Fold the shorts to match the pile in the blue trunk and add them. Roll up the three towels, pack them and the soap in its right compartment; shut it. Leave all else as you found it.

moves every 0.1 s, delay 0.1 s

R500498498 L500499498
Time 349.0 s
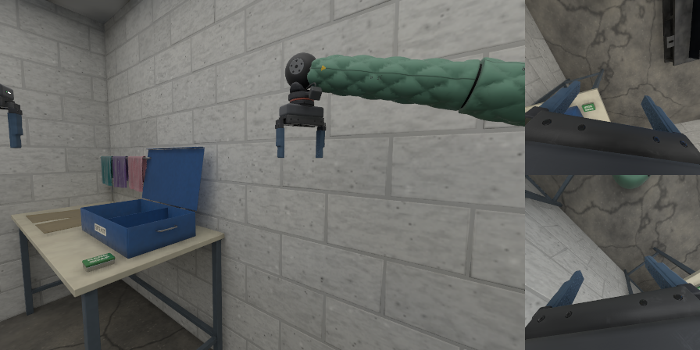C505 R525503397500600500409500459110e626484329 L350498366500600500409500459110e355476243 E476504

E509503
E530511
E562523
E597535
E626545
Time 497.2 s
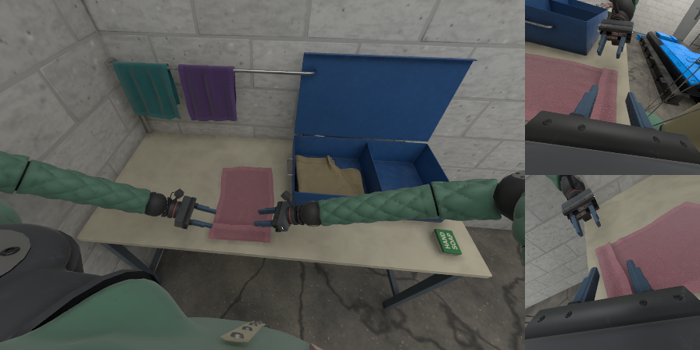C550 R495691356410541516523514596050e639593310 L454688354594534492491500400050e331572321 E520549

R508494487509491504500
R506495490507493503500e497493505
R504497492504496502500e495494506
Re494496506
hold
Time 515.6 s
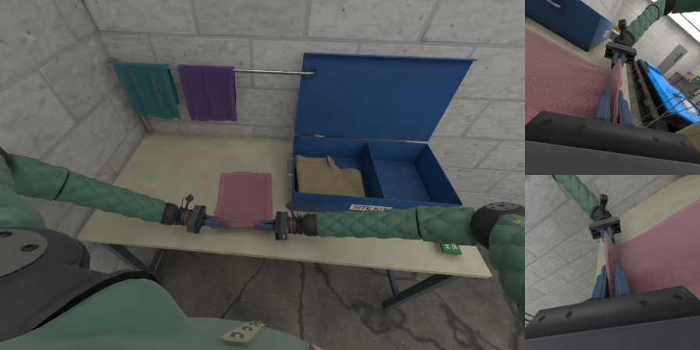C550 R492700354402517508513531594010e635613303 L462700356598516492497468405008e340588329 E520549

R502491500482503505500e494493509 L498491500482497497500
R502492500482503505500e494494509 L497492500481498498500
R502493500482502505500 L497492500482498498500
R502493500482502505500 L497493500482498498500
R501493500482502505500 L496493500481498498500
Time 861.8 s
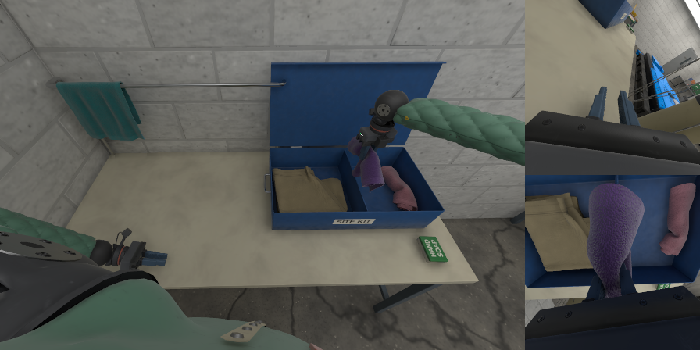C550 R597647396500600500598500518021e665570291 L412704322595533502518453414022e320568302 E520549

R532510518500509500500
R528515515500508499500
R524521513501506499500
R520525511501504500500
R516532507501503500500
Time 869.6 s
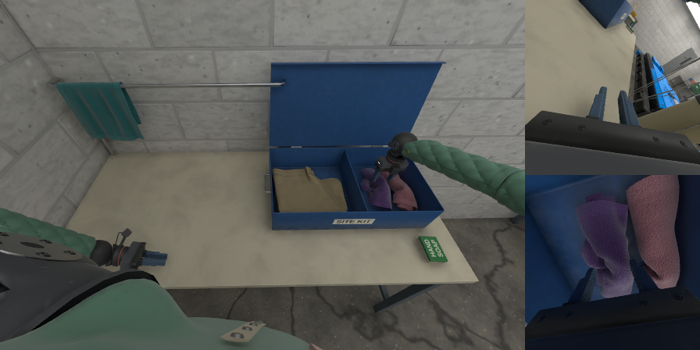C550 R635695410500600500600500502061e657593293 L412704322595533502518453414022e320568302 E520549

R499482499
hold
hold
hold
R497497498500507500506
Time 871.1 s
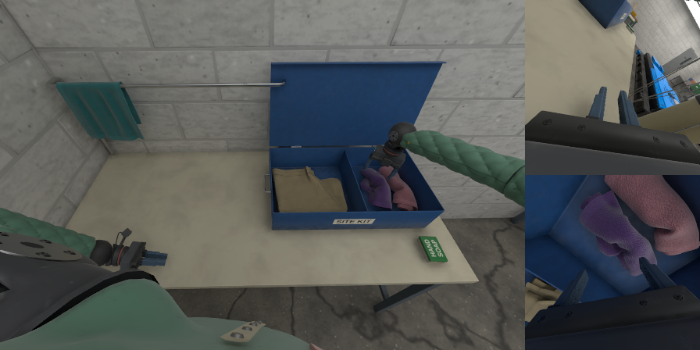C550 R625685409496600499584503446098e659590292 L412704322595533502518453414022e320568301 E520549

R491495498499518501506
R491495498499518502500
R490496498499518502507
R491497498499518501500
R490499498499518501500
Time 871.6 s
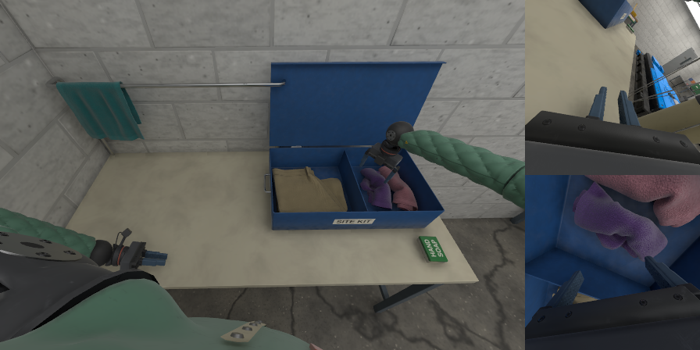C550 R620684408493600499562504422110e659591292 L412704322595533502518453414022e320568301 E520549

R491504498499518502500
R492508498499518503500
R493511499498518503500
R493512499498517502500
R493513499498518502500
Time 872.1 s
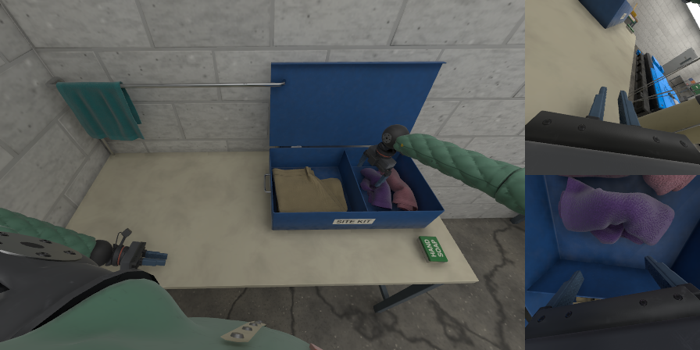C550 R616688408489599499534503406110e657594292 L412704322595533502518453414022e320568302 E520549

R493514498498518503500
R494516498498516503500
R495517498499514502500
R496519499499510501500
R497522498499506501500
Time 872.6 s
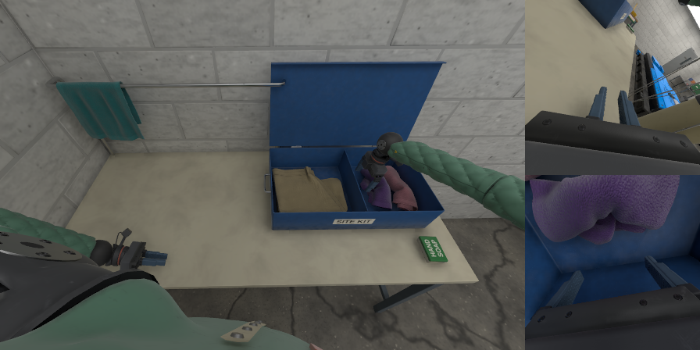C550 R612696408485599500506501400110e655600292 L412704322595533502518453414022e320568301 E520549

R497525499
R498526499
R498527498
R499526498
R499515499
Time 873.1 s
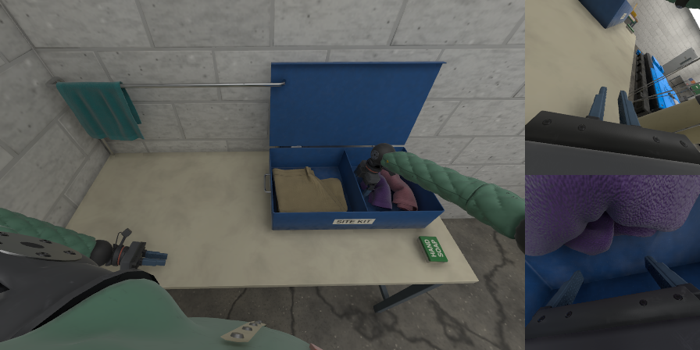C550 R611711408484599499503499400110e649607294 L412704322595533502518453414022e320568301 E520549

hold
hold
hold
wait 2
R506499499
R511499499
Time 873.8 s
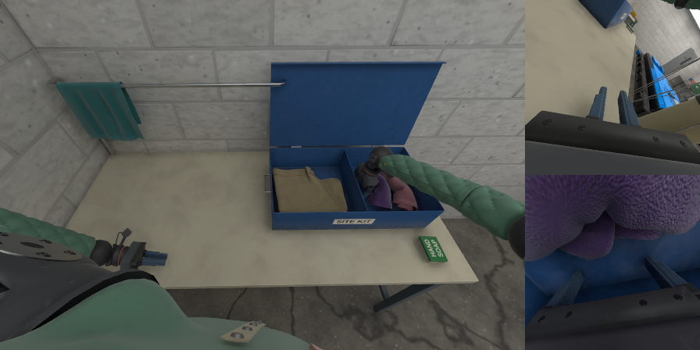C550 R611713408484599499503500400110e648609294 L412704322595533502518453414022e320568302 E520549

R515499499
R514499499
R514498499
R514498499
R514498499
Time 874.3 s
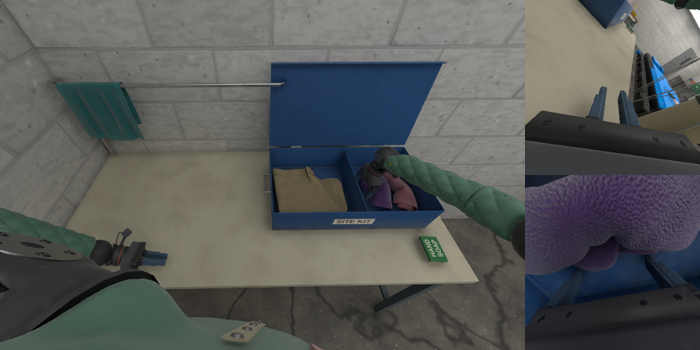C550 R617714408484599499503500400110e649609294 L412704322595533502518453414022e320568301 E520549

R514499499
R513499499
R513499499
R514498499
R514498499
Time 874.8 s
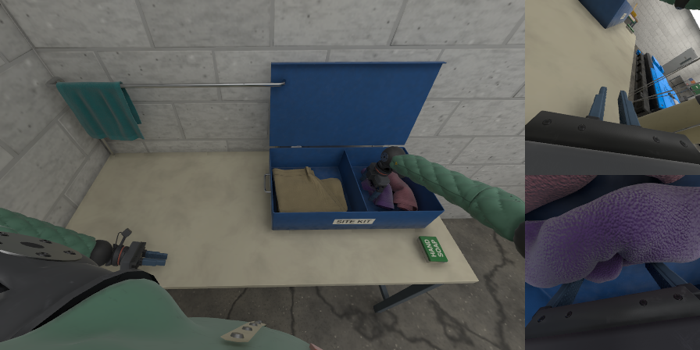C550 R624713408484599499503500400110e649608293 L412704322595533502518453414022e320568301 E520549

R509499499
hold
hold
hold
hold
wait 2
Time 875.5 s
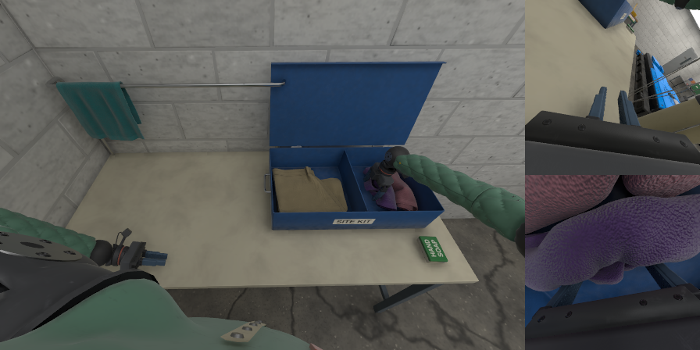C550 R627714409484599499503500400110e650608293 L412704322595533502518453414022e320568301 E520549

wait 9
R494484498e500491504 L503487504495498499500
R487470498 L506475510490495498500
R489460499 L507469513488494497500
R494459498 L507470513488494496500
R497458498500500501500 L506472514488494496500
R498459498500500502500 L504475514487494496500
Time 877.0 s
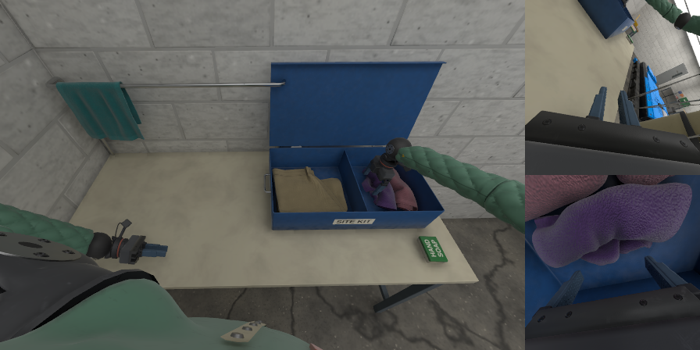C550 R623700408484599499503500400110e655601291 L415694327595529504522439424022e319561300 E520549

R499460498 L503479515486494496500
R499459498500500502500 L501483516485493496500
R498459498500500503500 L500486517485493496500
R497460497500500504500 L499487516485493496503
R494462496500500505500 L498488515485493496500
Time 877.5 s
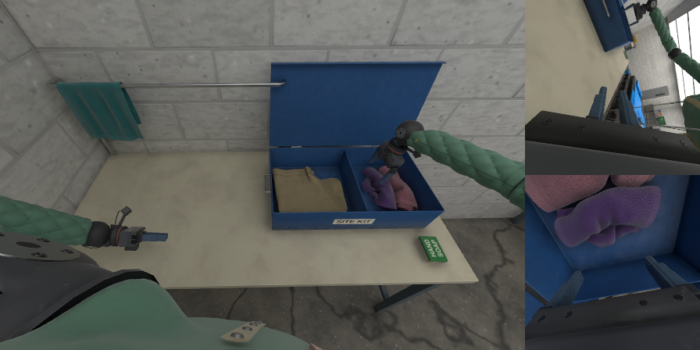C550 R622680408481598500503500400110e661592288 L416684335597525509525421445022e318557299 E520549

R490465494499501506500 L498489515485492496505
R484469494499501507500 L497489516485492496500
R480472495500501507500 L496490516485493496500
R477476494500501508500 L496491516485493496500
R476478493499502509496 L496491515485492495506
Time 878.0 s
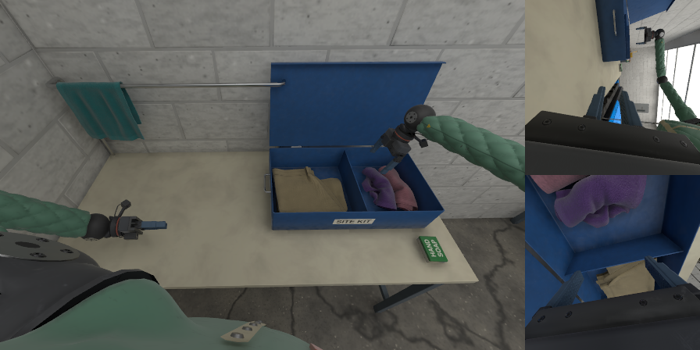C550 R615663406471596499501500400110e665588285 L414679344597521515524407472027e317555298 E520549

R475480493499502509500 L495491515485492495500
R474481493499502509495 L495492515485493495503
R473482493499502509500 L495492515485493495500
R473484493499502509500 L494493515486492495503
R471485492499501509500 L493493515485492495500
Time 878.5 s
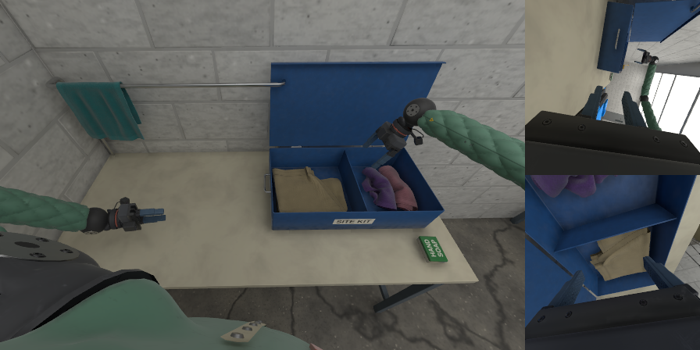C550 R602653403457590499498498400105e666588283 L411676353596517522518402501036e317554298 E520549

R471486492498502509497 L494493515485493494504
R471487493498502509500 L494494514486493493500
R471487494499502509500 L494494515486492493503
R471488494499502509500 L493495515486493494500
R471489493499502509500 L493494515486493494504
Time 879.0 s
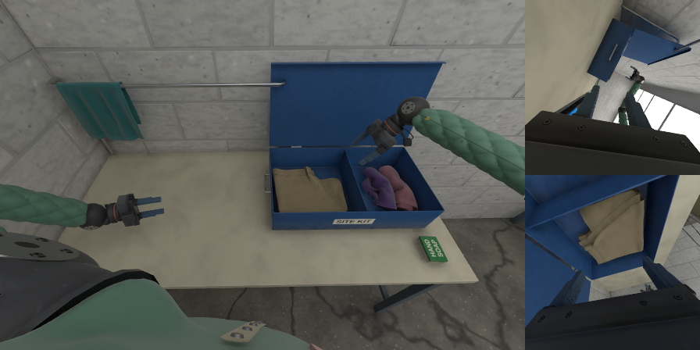C550 R587646400444583499495495400102e665592283 L408673361594514531504404529046e318553298 E520549

R470489493498502509500e492508507 L492495514486493493500
R470488494498502509497 L492495514486492492503
R470489494498501509500 L492496514486492492500
R469491495498501509500 L492496514486493492504
R468492495498502509500 L492496514487493491500
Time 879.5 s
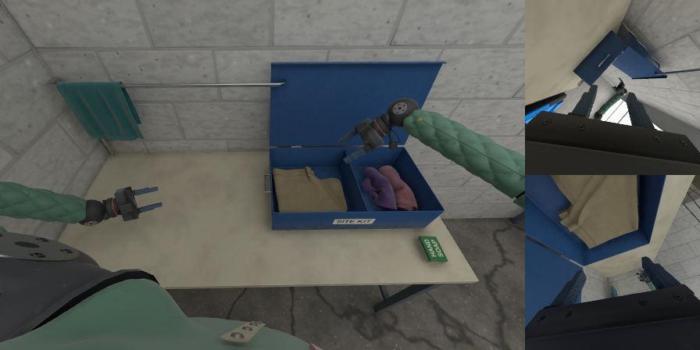C550 R571641398432573498493491401099e663595284 L403671369591511540488415552053e318554298 E520549

R469491495498502508500 L493497514487493491504
R470491495499502508500 L492497514488493491500
R469491494498501508497 L491497514488493491504
R468492494498502508500 L490497514488493490500
R467491495498502508500 L490497513488493490505
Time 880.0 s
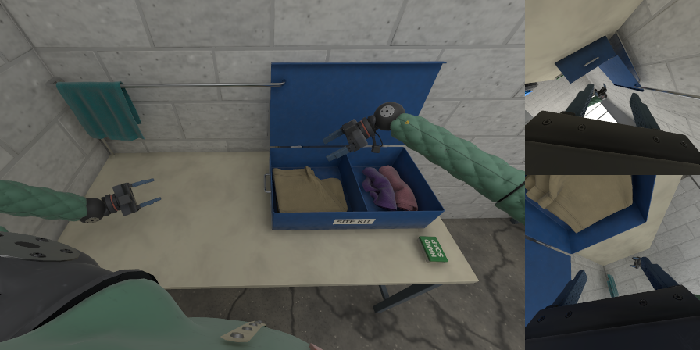C550 R555638396422562498491486401096e660601285 L399670377587507549468433567065e318555299 E520549

R467493496498502508500 L489497513488493490500
R467492495498501508500 L488497513488493490505
R467492495498501508500 L488497514489493489500
R468493495498501507497 L488497513489493489505
R468494496497502507500 L487497512490494489500
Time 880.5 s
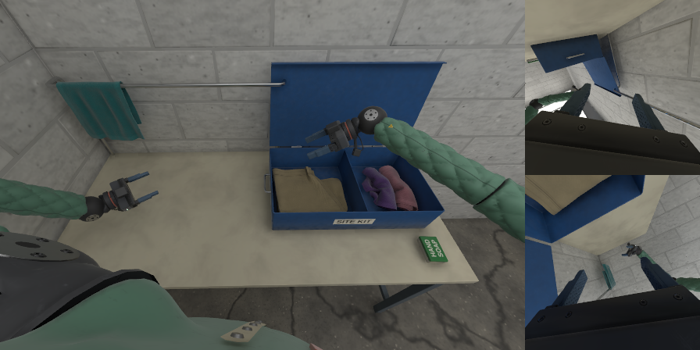C550 R537634394414551498491481402096e654608288 L393670385581502558449457574075e319557300 E520549

R466493495497501508500 L486497513490493489505
R467493495497501508500 L486498513490493489500
R467493496498501507500 L486498512490493489504
R467493496498502507500 L485497512491494489500
R466494496497501507500 L485497512491494488505
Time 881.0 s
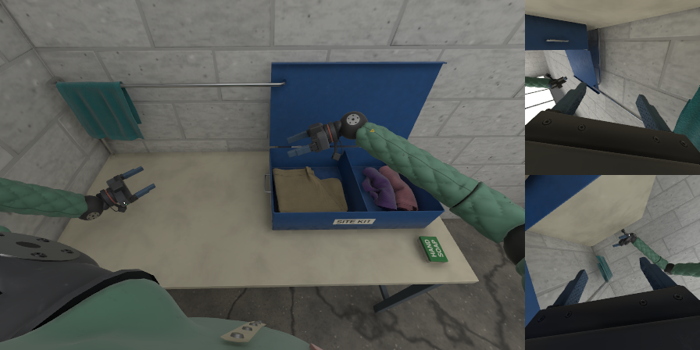C550 R520632393408539497492475404093e647614292 L386670392574498567434482573089e319559300 E520549

R467495495497501507500 L484497512492494488500
R468495496497501507497 L484498511492493488504
R466495495497501507497 L484498512492493487500
R467495497497501507500 L485498511493494487504
R466496496497501507500 L484497512493494487500
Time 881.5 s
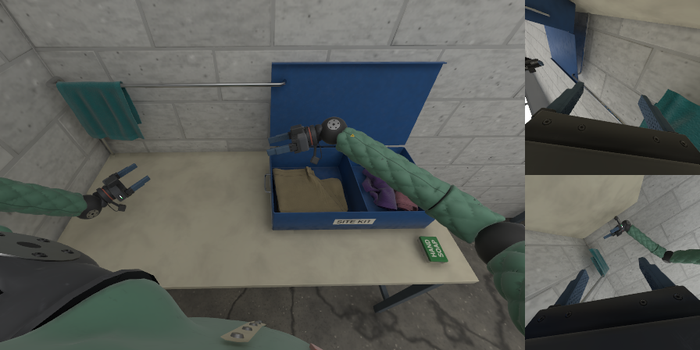C550 R503630391404528497493469405090e638621296 L377669399565494576425509566098e320560301 E520549

R468496497497501507500e471518508 L484497511494494488500
R481496497e479512506 L491497506496496493500
R493498497 L497498501
L500497499500500500500
R502498498
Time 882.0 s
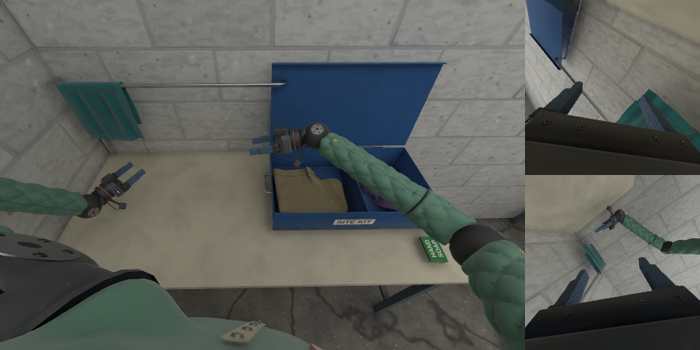C550 R491629390402520497495464407090e630628297 L372669404558491581423527558102e321562301 E520549

hold
R498498499 L500499499500500499503
R486498499498500503500 L493499504498498495500
R473497498497501505500 L487498509496495490503
R466498497496501506500 L483497511495494487500
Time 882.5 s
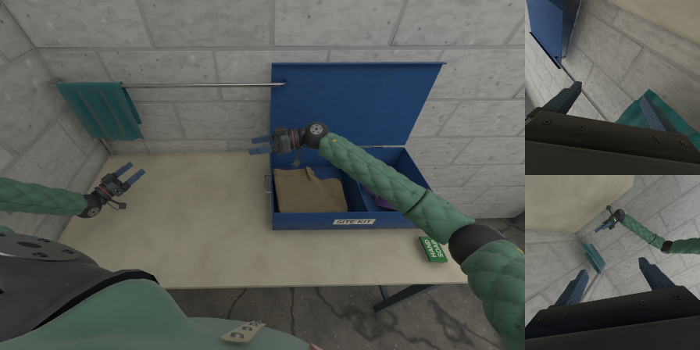C550 R488629391402518497496464407090e628628298 L370669405557490581424529557105e320563302 E520549

R467497497496501506497 L483497511495495486500
R466498497496500507500 L483497511495495486500
R467498498496501507500 L484497511495495486503
R466498499496501507500 L484497511496495486500
R468498499496501506497e462517505 L483496511497495487500
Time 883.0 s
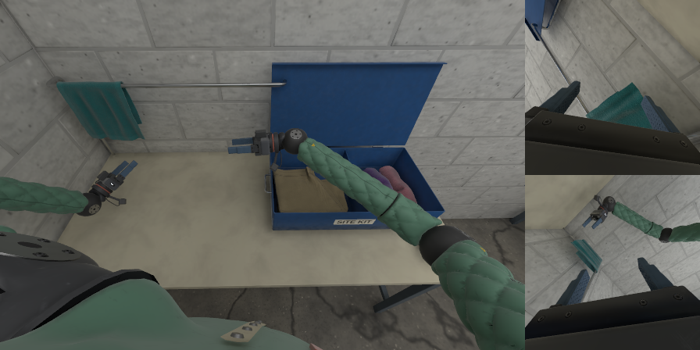C550 R471628390400507498499456410087e615636301 L362669411546485587429553547110e321565303 E520549

R467498501496501506500 L482496511497495486500
R467499502495502506500 L482496511497495486500
R466498502495502507500 L482497511498495486500
R468498503495502506497 L483497511498495486500
R468499504495502506500 L482496511499495486500
